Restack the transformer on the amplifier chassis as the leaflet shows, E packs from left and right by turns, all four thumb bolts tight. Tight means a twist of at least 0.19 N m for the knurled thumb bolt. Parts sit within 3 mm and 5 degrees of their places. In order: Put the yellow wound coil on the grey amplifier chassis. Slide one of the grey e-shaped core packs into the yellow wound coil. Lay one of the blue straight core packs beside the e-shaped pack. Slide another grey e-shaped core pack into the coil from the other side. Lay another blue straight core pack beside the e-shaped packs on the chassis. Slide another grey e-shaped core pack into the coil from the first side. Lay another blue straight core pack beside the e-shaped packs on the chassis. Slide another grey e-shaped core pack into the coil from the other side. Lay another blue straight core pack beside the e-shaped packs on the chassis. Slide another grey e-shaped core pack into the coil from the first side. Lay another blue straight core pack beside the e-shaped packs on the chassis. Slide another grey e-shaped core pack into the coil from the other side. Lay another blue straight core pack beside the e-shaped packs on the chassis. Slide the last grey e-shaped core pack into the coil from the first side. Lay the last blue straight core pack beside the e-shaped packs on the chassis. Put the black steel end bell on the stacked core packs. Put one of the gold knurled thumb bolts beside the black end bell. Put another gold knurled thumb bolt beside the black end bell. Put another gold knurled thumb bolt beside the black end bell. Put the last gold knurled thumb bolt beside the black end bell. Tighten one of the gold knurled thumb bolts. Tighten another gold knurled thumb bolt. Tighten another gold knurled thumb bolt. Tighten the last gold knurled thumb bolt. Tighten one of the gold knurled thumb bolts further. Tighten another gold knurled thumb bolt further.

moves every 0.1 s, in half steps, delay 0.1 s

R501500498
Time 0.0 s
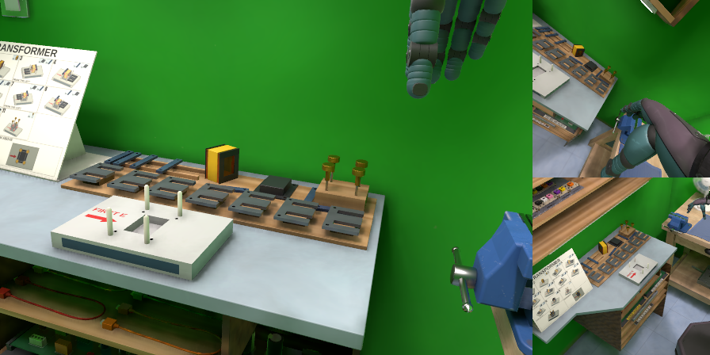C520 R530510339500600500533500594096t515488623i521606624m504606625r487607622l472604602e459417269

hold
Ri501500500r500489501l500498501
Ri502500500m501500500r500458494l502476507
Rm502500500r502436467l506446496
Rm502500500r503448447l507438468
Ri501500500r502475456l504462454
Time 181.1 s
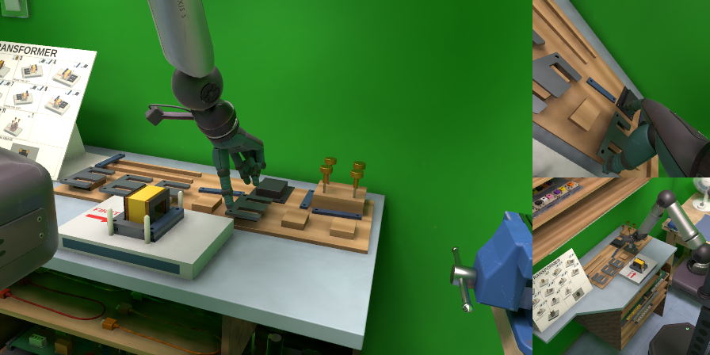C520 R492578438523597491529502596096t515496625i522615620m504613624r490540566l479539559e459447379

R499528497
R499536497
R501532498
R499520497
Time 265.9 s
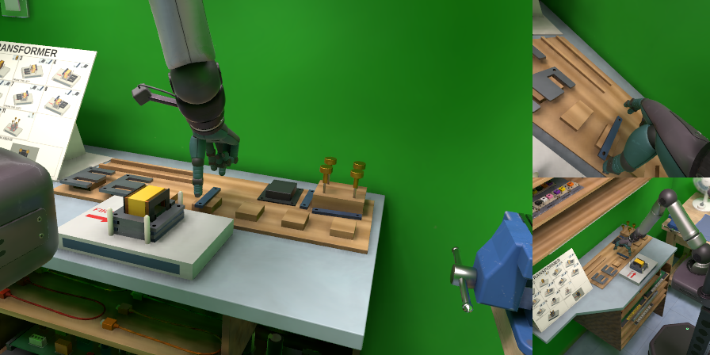C520 R476576444500600500519500598096t515496624i523619618m504614624r490540566l479539560e460446378

hold
R501518498
R501534498
R501544498
R501538498
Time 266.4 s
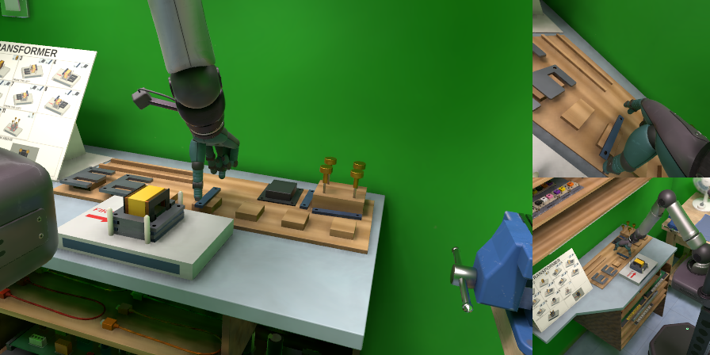C520 R476578444500600500519500598096t515496624i523619618m504614624r490540566l479539560e460448380

R501524498
hold
R499502497
hold
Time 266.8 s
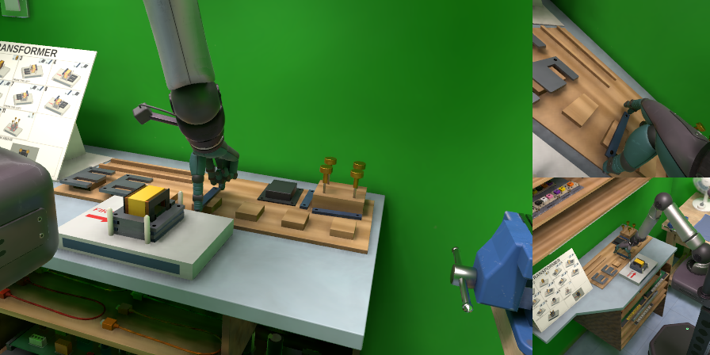C520 R476584444500600500519500598096t515496624i523619618m504614624r490540566l479539560e459452383

hold
Rt500510500m500492501
Rt500511500m500488502
Rt500510500m500489502
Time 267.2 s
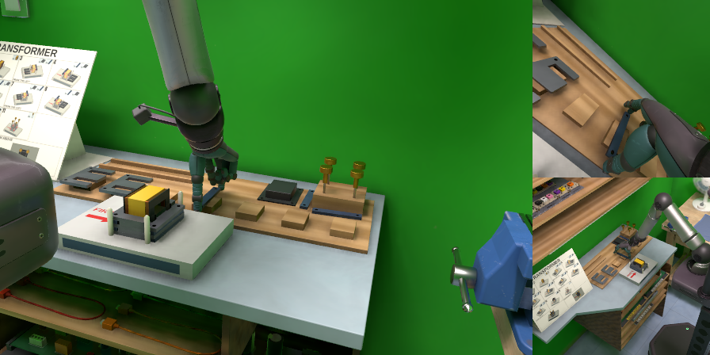C520 R476584444500600500519500598096t515498625i523619618m504612625r490540566l479539560e459452383

Rt499510500m500487502
Rt498512500m501487502
Rt497513501
hold
Rt497512502
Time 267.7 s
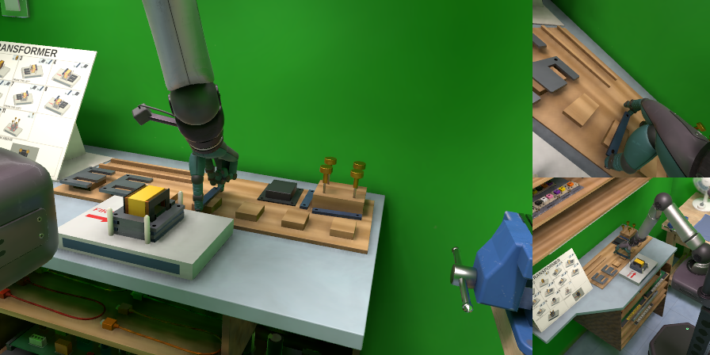C520 R476584444500600500519500598096t515502624i523619618m504608625r490540566l479539560e459452383

hold
hold
hold
hold
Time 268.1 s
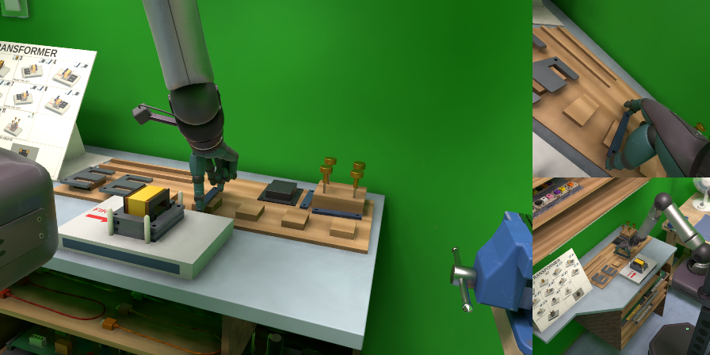C520 R476584444500600500519500598096t512502626i523619618m504608625r490540566l479539560e459452383

hold
R503500497
hold
hold
R501500498
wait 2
R501482498
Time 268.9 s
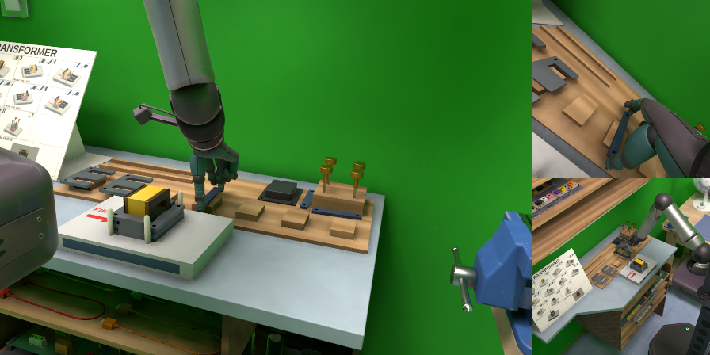C520 R476584444500600500519500598096t512502626i523619618m504608625r490540566l479539560e459452383

R501458496
R499424491
R497404478501500503500
R488420435503502509500
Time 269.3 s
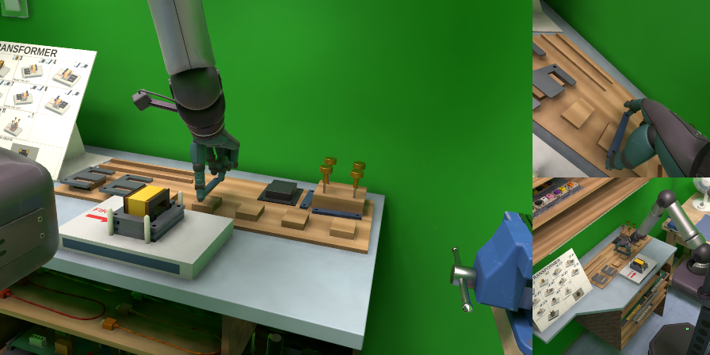C520 R476575444500600500519500598096t512502626i523619618m504608625r490540566l479539560e460447379

R482452391505504516500
R474482358508504522500
R472496351508504522500e533468433
R471506360506504521500
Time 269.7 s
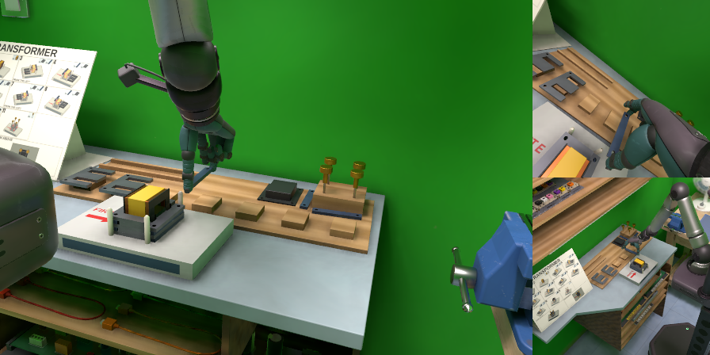C520 R473567425491599504521498598096t512502626i523619618m504608625r490540566l479539560e465436364

R475512380504504518500
R483524418
R492532455502500507500
R496526482
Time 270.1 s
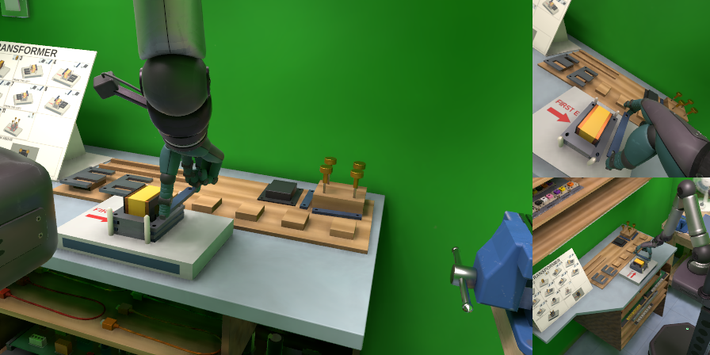C520 R468570406481598507523497597096t512502626i523619618m504608625r490540566l479539560e470434357

R498514493
hold
hold
hold
Rt501512501i501505497
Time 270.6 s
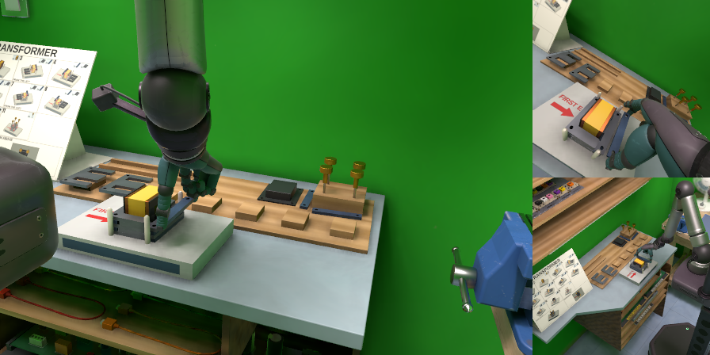C520 R468573405480598507523498597096t512502626i523619618m504608625r490540566l479539560e473437359

Rt500512501
Ri501505497
Rt499512501i501505497
Rt498512501i500505497
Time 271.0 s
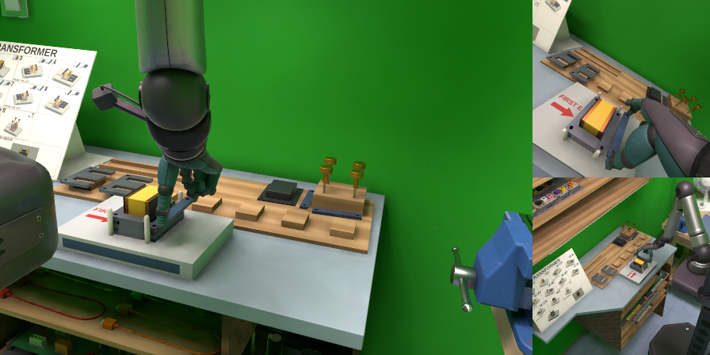C520 R468573405481598507523498597096t513502626i524624615m504608625r490540566l479539560e473437359

Ri500505497
Rt498513500i500505496
hold
hold
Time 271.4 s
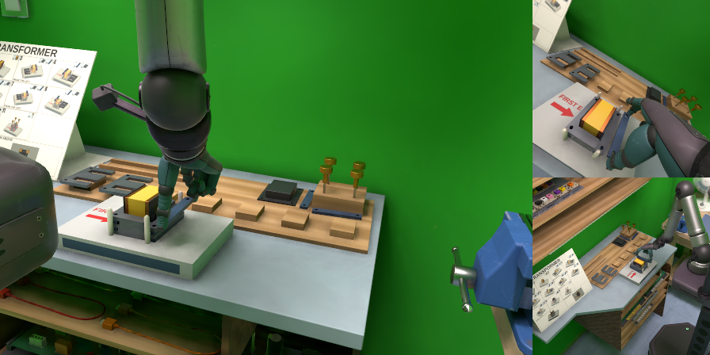C520 R468573405481598507523498597096t511502626i524629612m504608625r490540566l479539560e473437359

R491504501500504500500
R484508505497504501500
R481512506497504501500
R485510506
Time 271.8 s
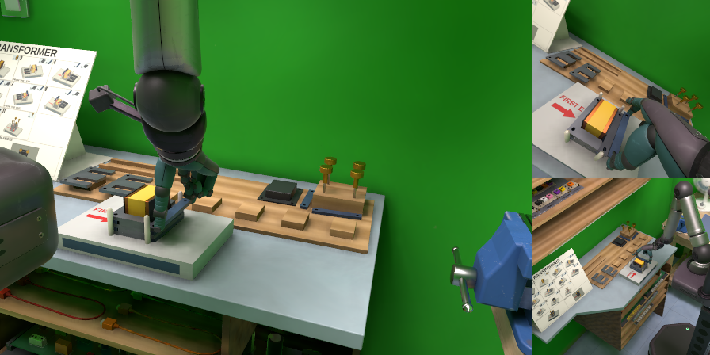C520 R466574405480598506525499597096t511502625i524629612m504608625r490540566l479539560e472437360

R491508501
R494504500
hold
hold
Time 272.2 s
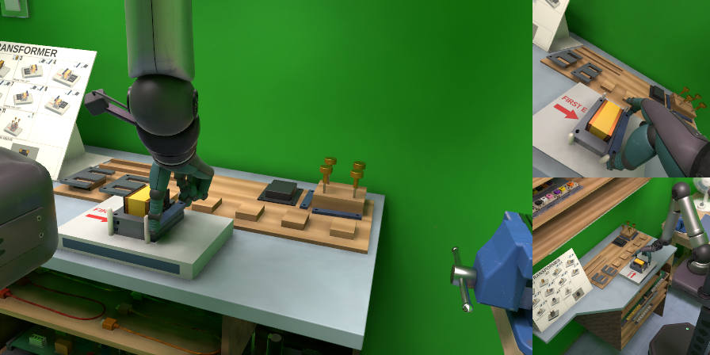C520 R465575406480598506525499597096t511503625i524629612m504608625r490540566l479539560e471439363

hold
Rt506491499m500509498
Rt509493500i500503498m500512497
Rt512496501m500513496
Rt511501501m500506498
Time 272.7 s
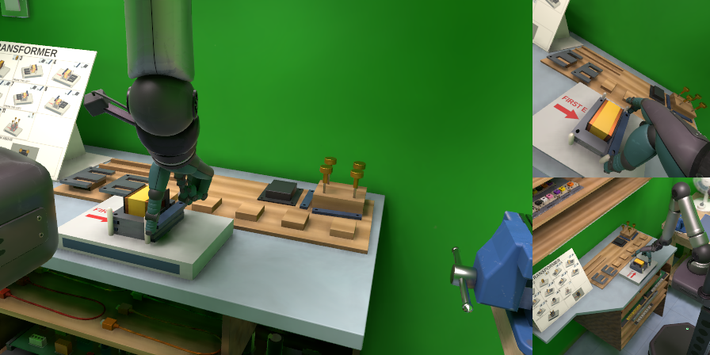C520 R465575406480598506525499597096t515496625i524630610m504617624r490540566l479539560e471439363

Rt506505501i500499500m500498501
Rt501509501m500495502
Rt499513502m500495502
Rt500516502
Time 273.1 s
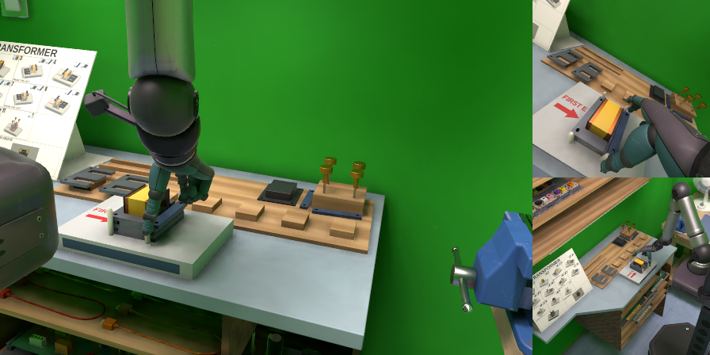C520 R465575406480598506525499597096t518497625i524630610m504617624r490540566l479539560e471439363

Rt501518502i500500501
Rt501515501
Rt501512500
Rt501510500
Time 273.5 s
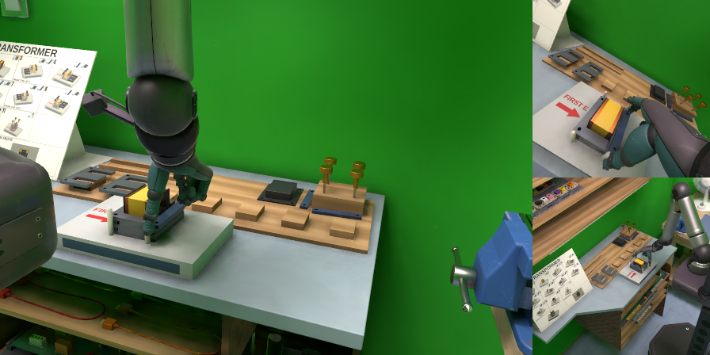C520 R464575405480598506525500597096t516501626i524630610m504615624r490540566l479539560e471439363

Ri500500499
Rt502500500m500506498
R501498504t502496500i500502499
Rt502494499i501504496
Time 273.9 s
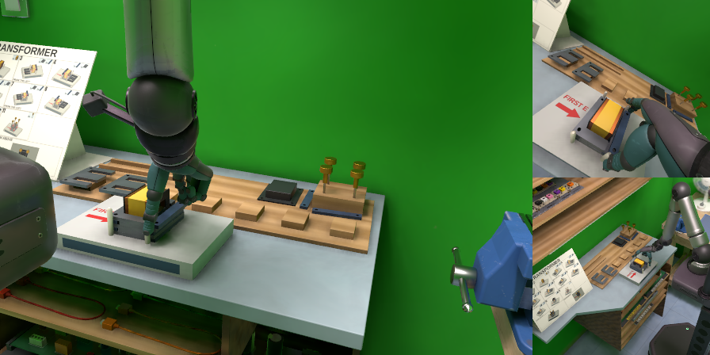C520 R464575405480598506525499597096t516498625i524628612m504618624r490540566l479539560e471439363

Ri501504497
Rt501496499i501500500
Rt500501500i500499501
Rt499504501
Rt498499500
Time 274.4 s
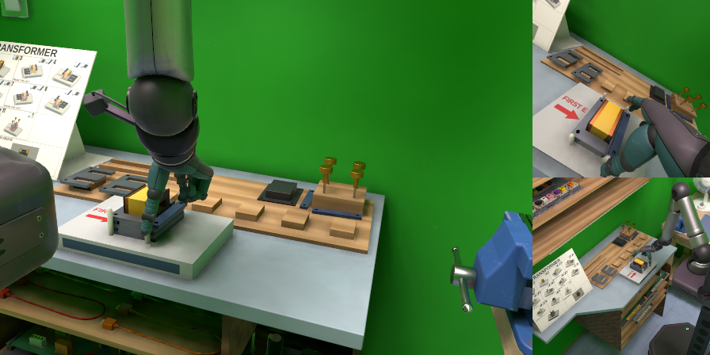C520 R464575406480598506525499597096t517493624i525630610m504621623r490540566l479539560e471439363

Rt498496499
Rt498495499
Rt499496499
Rt500497499
hold
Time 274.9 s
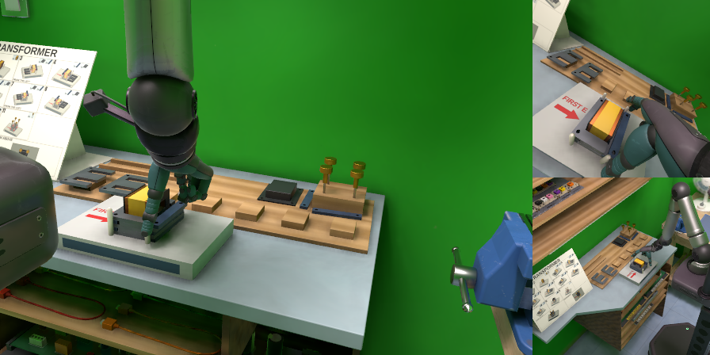C520 R464575406480598506525499597096t515488623i524630610m504621623r490540566l479539560e471439363

Rt501499500
hold
R510500495501500498500t500499500
R520500490499496496500
R523502489499492489500
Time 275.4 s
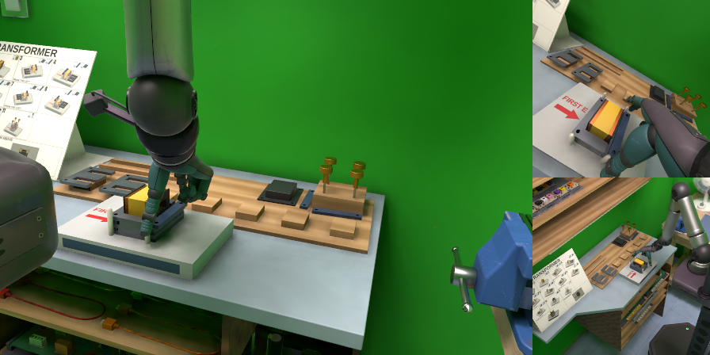C520 R465575406480598506525499597096t515487623i524630610m504621623r490540566l479539560e471439363

R518502489499488483500
R510500495499490485500
R503500497
hold
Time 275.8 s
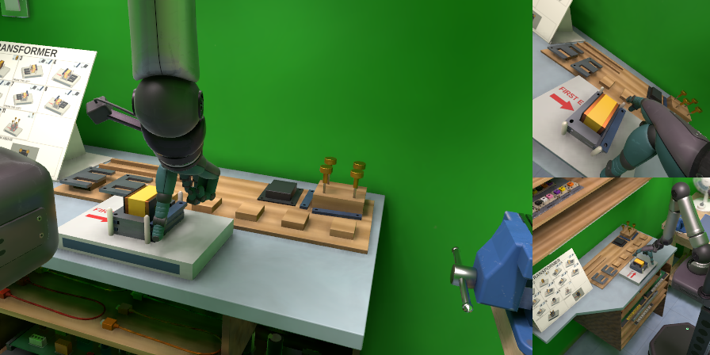C520 R468576405488599505519497598096t515486622i524630610m504621623r490540566l479539560e470439364

hold
Rt500508502m500491502
Rt498515502m500485504
Rt498517502m500485504
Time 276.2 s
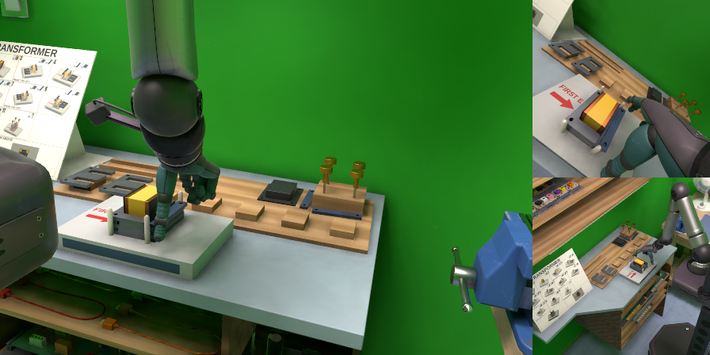C520 R469576404489599504519498598096t515490624i524630610m504616624r490540566l479539560e469439364

Rt500518500m500488502
Rt501514500m500492500
Rm500495499
Rm500495499
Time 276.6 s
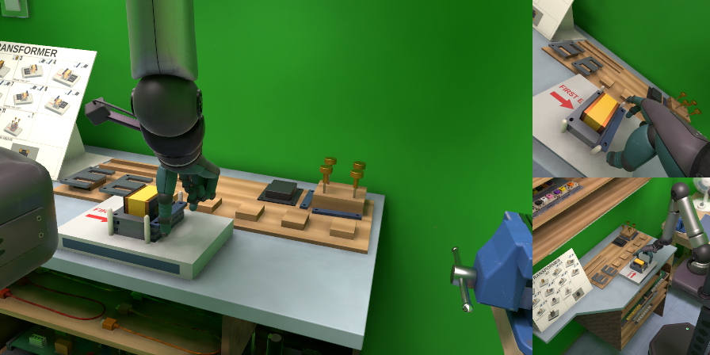C520 R469576405489599504519498598090t515511625i524630610m504601626r490540566l479539560e469439364

hold
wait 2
R496498501
R491498501
R487498502
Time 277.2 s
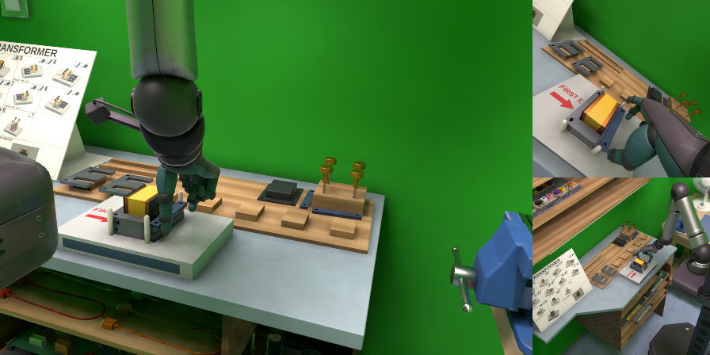C520 R469576405489599504519498598086t515513625i524630610m504597625r490540566l479539560e469439364

R487500502
R489500503
R491500503501502503500
Rt501497500
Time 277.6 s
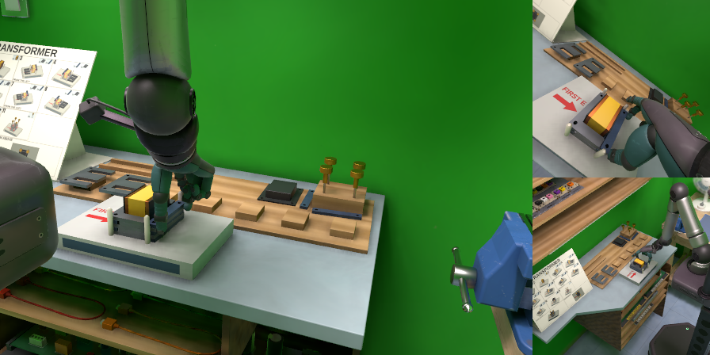C520 R466576405489599504519498598086t514513625i524630610m504597625r490540566l479539560e468438365

R496498501t502495501
R498498499500500500500t503496501
Rt504498501m500501500
Rt503497500
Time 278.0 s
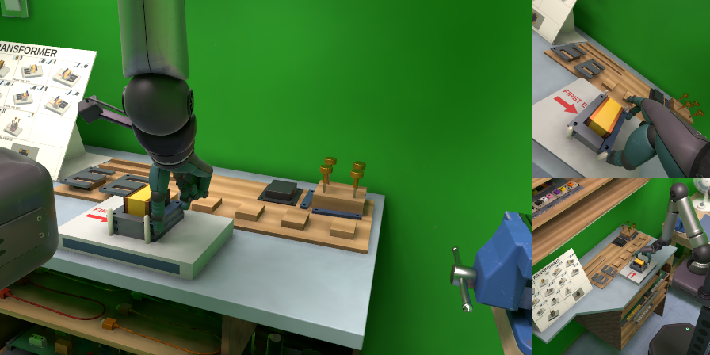C520 R466576406488599505520498598090t515509625i524630610m504597625r490540566l479539560e467439365

R501496496t503498500m500502499
R508482494t501498500
R513464494t499500499
R503440509499500497500t497502499m500499500
R482430528497502495500t498505499m500499501
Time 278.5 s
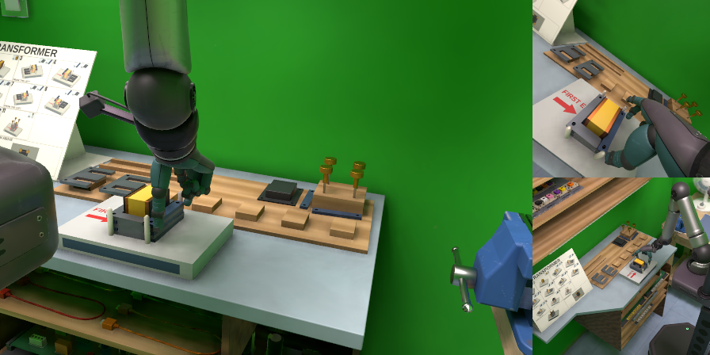C520 R467573405488599505519498598092t516507625i524630610m504599625r490540566l479539560e467436362

R477446530t500505500
R484474518
Rt501502500
hold
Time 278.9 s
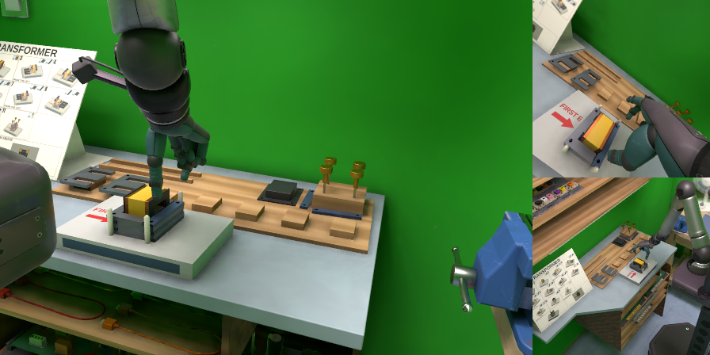C520 R464564410491599503520499598087t514512625i524630610m504598625r490540566l479539560e460429356

hold
R502498494
R499496497
R474496533499502496500
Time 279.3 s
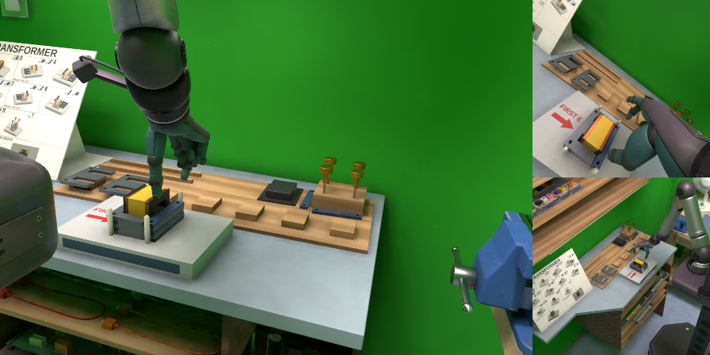C520 R464564410490599503520499598086t515513625i524630610m504598625r490540566l479539560e460429356

R444498574497504489500
R418500605494506485500
R409500613492506485500
R409498613494506485500
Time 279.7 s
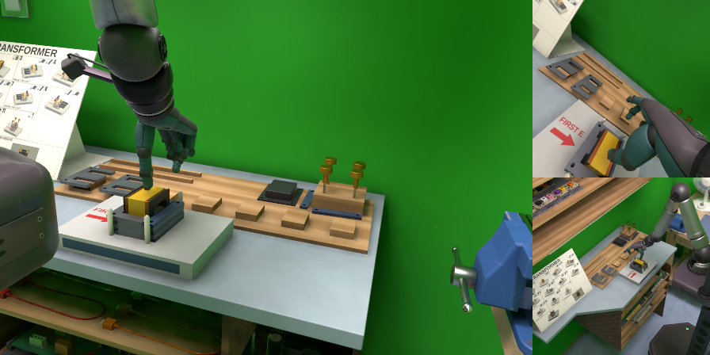C520 R457564420495600502522499597086t515513625i524630610m504598625r490540566l479539560e448430364

R410496611495506484500
R409502613497506484500
R407512614497506484500
R421534596496506486500
